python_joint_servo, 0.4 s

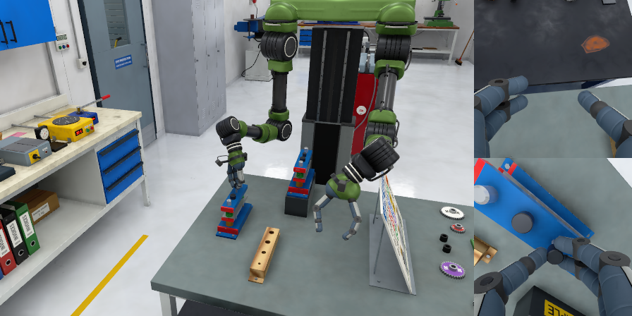R joints 25 -8 122 37 -96 120, 413 -307 1024, -2 -1 -100, -71 -71 2, 7, tips 0 -13 145, 12 10 146, -12 12 146. L joints -3 41 69 44 -83 75, 807 96 1167, 57 -10 -82, -17 -99 0, 54, tips 0 36 146, 12 -35 146, -12 -35 146. Torso joints 783. Base. Camera 1632 105 1760, -85 -29 -43, -31 95 -1
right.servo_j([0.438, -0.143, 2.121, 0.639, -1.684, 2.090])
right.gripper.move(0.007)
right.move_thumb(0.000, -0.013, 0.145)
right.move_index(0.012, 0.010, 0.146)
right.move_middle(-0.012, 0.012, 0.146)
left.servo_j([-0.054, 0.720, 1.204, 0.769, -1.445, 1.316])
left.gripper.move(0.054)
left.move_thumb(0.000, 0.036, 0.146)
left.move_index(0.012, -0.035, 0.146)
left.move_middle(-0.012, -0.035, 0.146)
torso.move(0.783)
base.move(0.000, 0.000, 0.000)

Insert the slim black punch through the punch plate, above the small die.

right.servo_j([0.437, -0.160, 2.074, 0.635, -1.629, 2.051])
right.gripper.move(0.000)
right.move_thumb(0.000, -0.003, 0.141)
right.move_index(0.012, 0.003, 0.143)
right.move_middle(-0.012, 0.000, 0.142)
left.servo_j([-0.054, 0.720, 1.203, 0.769, -1.444, 1.316])
left.gripper.move(0.055)
